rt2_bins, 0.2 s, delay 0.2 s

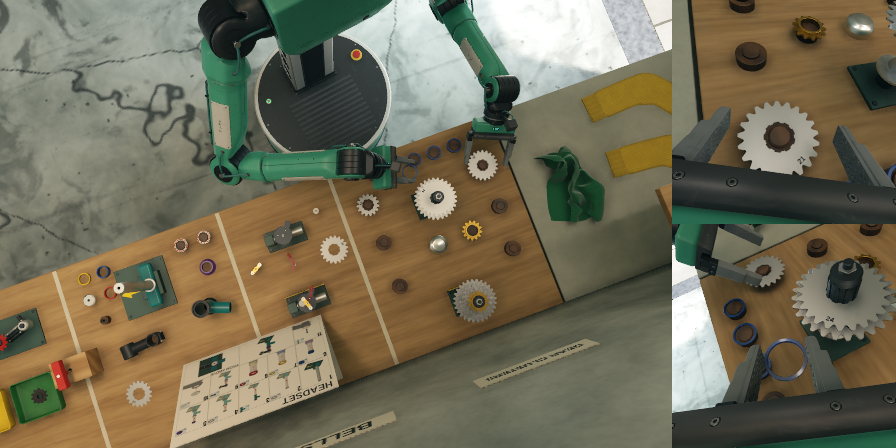R 520 12 117, 36 70 -62, 89 -46 -1, 41. L 591 237 50, 67 -42 -61, -52 -85 0, 102. Base. Camera 652 -290 1457, -8 4 -100, 48 88 0

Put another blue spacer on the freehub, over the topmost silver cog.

0 154 136 142 127 127 130 182 128 128 128 128 128 128 19 128 128 128
